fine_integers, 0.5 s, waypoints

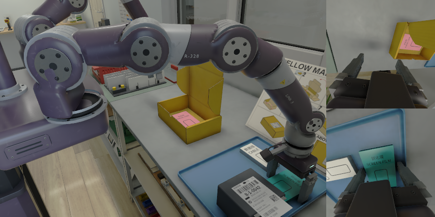R 519 -437 797, 0 0 -100, -13 -99 0, 94. L 501 234 942, -2 -24 -97, -11 -97 24, 94. Base. Camera -6 -657 1323, 46 75 -48, 84 -55 -6
51903,-43678,79693,-31326,1989,17,9400,50054,23427,94249,28976,-1641,-89,9400,0,0,0

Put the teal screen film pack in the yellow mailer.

51859,-43597,80016,-31326,1989,14,7300,50072,23412,94239,28973,-1641,-93,9400,-4,6,-2
